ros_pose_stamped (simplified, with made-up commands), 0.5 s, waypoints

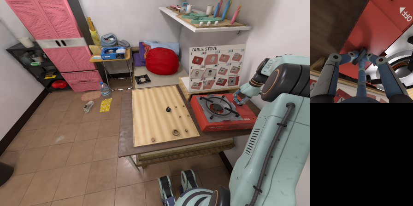R 395 -450 103, 0 -1 -100, 6 100 -1, 5, tips 0 -16 145, 2 6 144, -8 6 143. Base. Camera 58 194 610, 65 -14 -74, -21 -98 0
pose: {position: {x: 0.3947, y: -0.4505, z: 0.1026}, orientation: {x: 0.030, y: 1.000, z: -0.006, w: 0.000}}
gripper: {position: 0.0050}
thumb: {thumb_x: 0.0000, thumb_y: -0.0155, thumb_z: 0.1454}
index: {index_x: 0.0021, index_y: 0.0061, index_z: 0.1441}
middle: {middle_x: -0.0076, middle_y: 0.0058, middle_z: 0.1428}
base: {forward: 0.0000, left: 0.0000, turn_left: 0.000}

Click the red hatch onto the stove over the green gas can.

pose: {position: {x: 0.3947, y: -0.4503, z: 0.0797}, orientation: {x: 0.031, y: 1.000, z: -0.005, w: -0.001}}
gripper: {position: 0.0284}
thumb: {thumb_x: 0.0000, thumb_y: 0.0138, thumb_z: 0.1269}
index: {index_x: -0.0266, index_y: -0.0152, index_z: 0.1133}
middle: {middle_x: 0.0204, middle_y: -0.0112, middle_z: 0.1178}
base: {forward: -0.0002, left: 0.0001, turn_left: 0.000}
